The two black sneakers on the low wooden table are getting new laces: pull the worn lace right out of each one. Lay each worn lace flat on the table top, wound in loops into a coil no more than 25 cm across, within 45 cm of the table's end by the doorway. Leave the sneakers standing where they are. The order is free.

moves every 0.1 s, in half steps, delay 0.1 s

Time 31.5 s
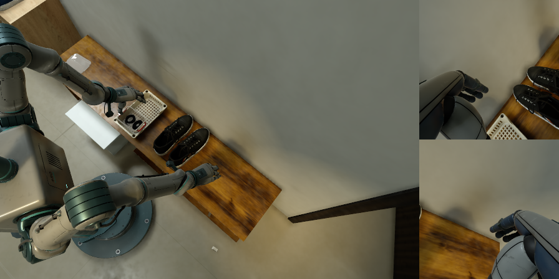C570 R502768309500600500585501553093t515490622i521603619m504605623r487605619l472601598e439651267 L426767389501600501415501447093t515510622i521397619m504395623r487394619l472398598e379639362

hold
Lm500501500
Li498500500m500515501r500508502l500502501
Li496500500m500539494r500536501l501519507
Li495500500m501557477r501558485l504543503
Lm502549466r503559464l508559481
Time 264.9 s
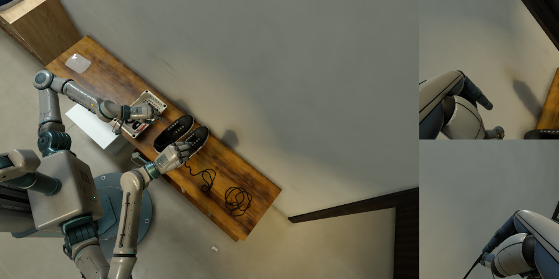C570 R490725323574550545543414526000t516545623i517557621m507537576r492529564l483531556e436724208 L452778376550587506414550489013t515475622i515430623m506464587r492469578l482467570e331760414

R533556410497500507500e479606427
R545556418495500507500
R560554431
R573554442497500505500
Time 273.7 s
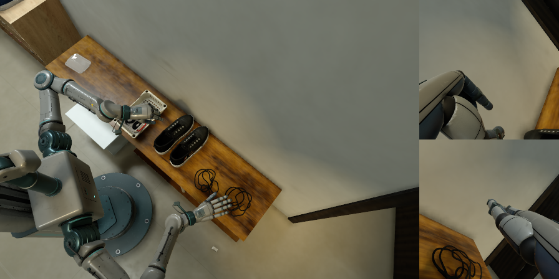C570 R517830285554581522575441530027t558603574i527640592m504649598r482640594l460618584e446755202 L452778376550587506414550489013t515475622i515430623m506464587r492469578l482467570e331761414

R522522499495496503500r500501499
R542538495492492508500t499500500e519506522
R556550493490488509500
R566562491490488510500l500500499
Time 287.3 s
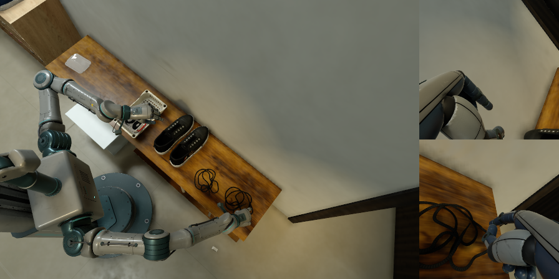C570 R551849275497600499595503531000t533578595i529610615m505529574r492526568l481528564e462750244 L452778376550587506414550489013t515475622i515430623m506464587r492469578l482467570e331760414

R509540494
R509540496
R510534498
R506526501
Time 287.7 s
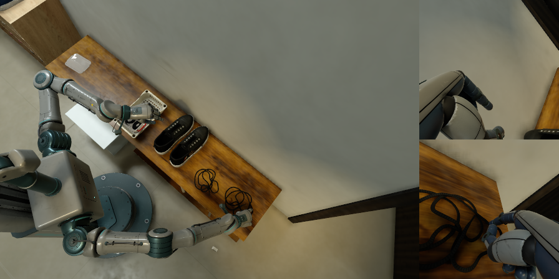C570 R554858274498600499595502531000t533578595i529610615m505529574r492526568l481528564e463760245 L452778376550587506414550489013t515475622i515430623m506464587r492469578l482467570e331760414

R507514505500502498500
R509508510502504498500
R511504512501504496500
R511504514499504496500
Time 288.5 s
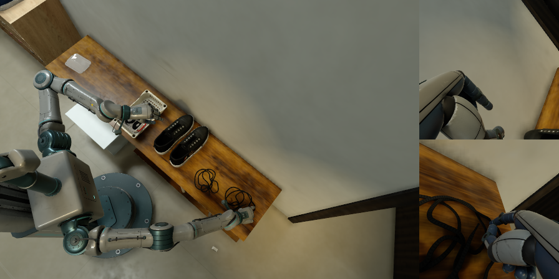C570 R558862278502600500597498526000t533578595i529611615m505529574r492526568l481528564e463768251 L452778376550587506414550489013t515475622i515430623m506464587r492469578l482467570e331760414

R509504514
R509502514500504498500
R509500514500504498500i501499501
R507494513500504498500
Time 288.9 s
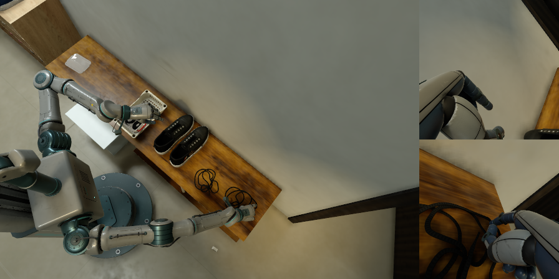C570 R560862281504600501597496523000t533578595i529611615m505529574r492526568l481528564e463771255 L452778376550587506414550489013t515475622i515430623m506464587r492469578l482467570e331760414

R500482508
R495470505502502498500
R492464500i500501499
R489460498
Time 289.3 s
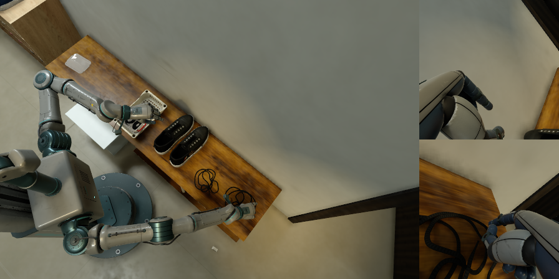C570 R560858283505600501598494521000t533578595i530610616m505529574r492526568l481528564e463767257 L452778376550587506414550489013t515475622i515430623m506464587r492469578l482467570e331760414

R481462488498498502500i499500499
R471462474499496504500i499500500
R461464454499494506500
R452466441497492507500
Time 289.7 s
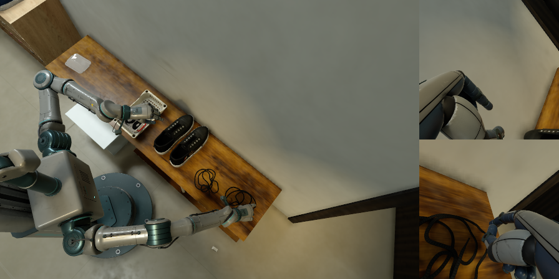C570 R556850280504600501597496522000t533578595i529610615m505529574r492526568l481528564e463753254 L452778376550587506414550489013t515475622i515430623m506464587r492469578l482467570e331760414

R447466438497490507500
R447468440499490506500
R458474452499492506500
R471482463499494506500
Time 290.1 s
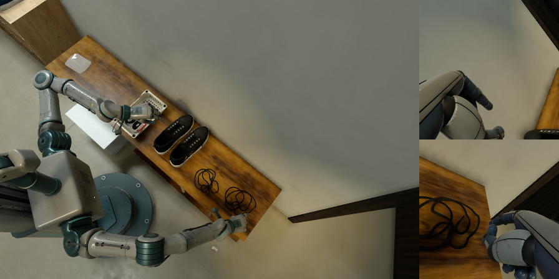C570 R544842266500600500596500529000t533578595i529610616m505529574r492526568l481528564e459739241 L452778376550587506414550489013t515475622i515430623m506464587r492469578l482467570e331760414

R485492481
hold
hold
R500500500
R498498500
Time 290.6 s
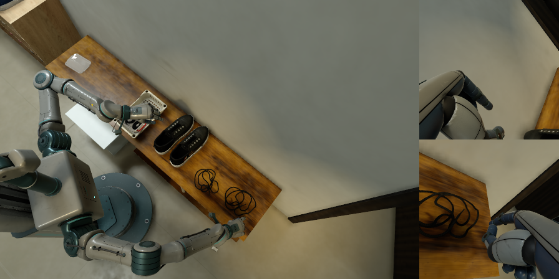C570 R541840263498600500595502531000t533578595i529610616m505529574r492526568l481528564e456736234 L452778376550587506414550489013t515475622i515430623m506464587r492469578l482467570e331760414

R491494498500500498500
R480486494501498496500
R464472488502498491500
R448462481503498487500
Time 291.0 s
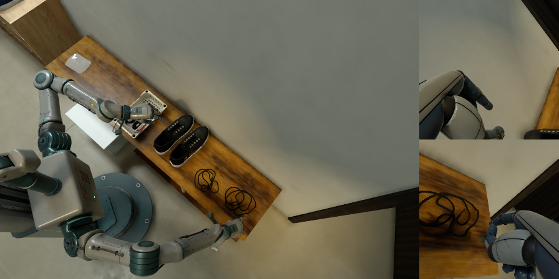C570 R540839262499600500595501531000t533578595i529610616m505529574r492526568l481528564e455733234 L452778376550587506414550489013t515475622i515430623m506464587r492469578l482467570e331760414

R440456479505498485500
R435454478507496486500
R431452477507496486500
R431452477505498485500e442446478
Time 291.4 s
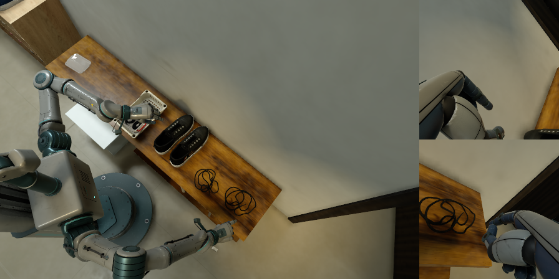C570 R527829258511599504594489533000t533578595i529610616m505529574r492526568l481528564e445720230 L452778376550587506414550489013t515475622i515430623m506464587r492469578l482467570e331760414

R435454478505498487500e442454480
R444462480504496489500e445466474
R460474487502496491500
R475482491503498495500
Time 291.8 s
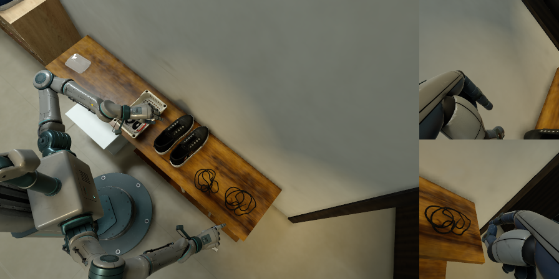C570 R513819253522597508591477534000t533578595i529610616m505529574r492526568l481528564e432709225 L452778376550587506414550489013t515475622i515430623m506464587r492469578l482467570e331760414

R489492496
R496498499500500500500
hold
hold
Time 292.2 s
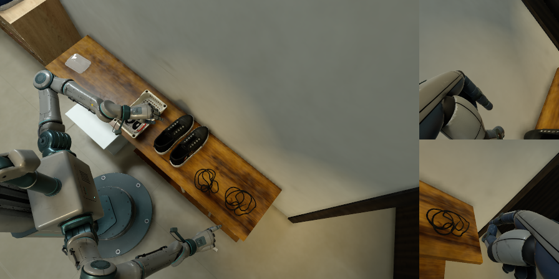C570 R510817252524597509590474535000t533578595i529610616m505529574r492526568l481528564e429708222 L452778376550587506414550489013t515475622i515430623m506464587r492469578l482467570e331760414

hold
Rt500493507i499499501m500501505r500500501
Rt497470523i496497502m500508522r499501515l500501503
Rt491442528i494495502m499536543r497521542l497512527
Rt488432520i494494502m499566541r496553550l493541540
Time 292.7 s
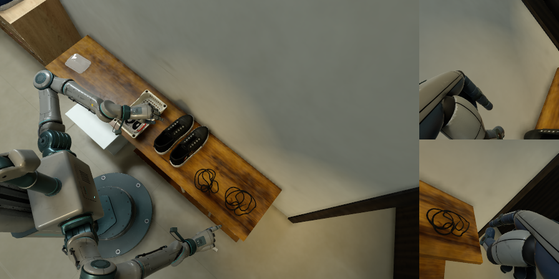C570 R510817252524597509590474535000t532569604i527609617m505530583r492526573l481528565e429708222 L452778376550587506414550489013t515475622i515430623m506464587r492469578l482467570e331760414

Rt487443506m499566523r497572532l489563529
Rt490465498r499550511l494558506
Rt494483497m500516499r500525499l499533494
Rr500512497l501511495
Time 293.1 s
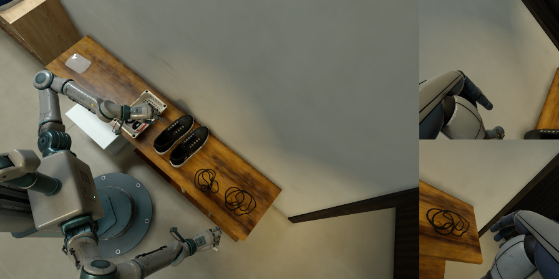C570 R510817252524597509590474535091t518497624i521604618m504601624r488593622l471588604e429708222 L452778376550587506414550489013t515475622i515430623m506464587r492469578l482467570e331760414

Rl501504498
Rl501503498
Rl500501499
Rr500501500l500501500
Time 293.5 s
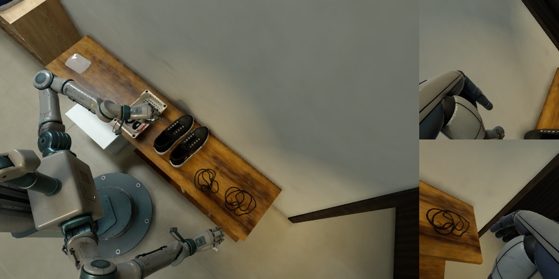C570 R510817252524597509590474535093t515490622i521604619m504605623r488605620l472600599e429708222 L452778376550587506414550489013t515475622i515430623m506464587r492469578l482467570e331760414

Rl500501500
hold
hold
hold
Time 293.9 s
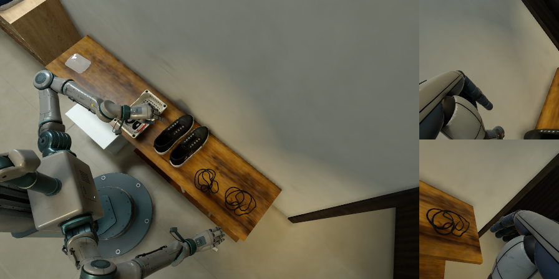C570 R510817252524597509590474535093t515490622i521604619m504605623r488606620l472602598e429708222 L452778376550587506414550489013t515475622i515430623m506464587r492469578l482467570e331760414

hold
hold
hold
hold
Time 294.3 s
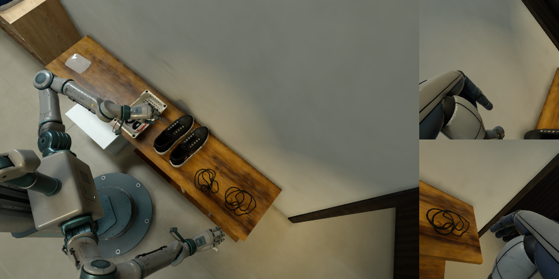C570 R510817252524597509590474535093t515490622i521604619m504605623r488606620l472602598e429708222 L452778376550587506414550489013t515475622i515430623m506464587r492469578l482467570e331760414

done
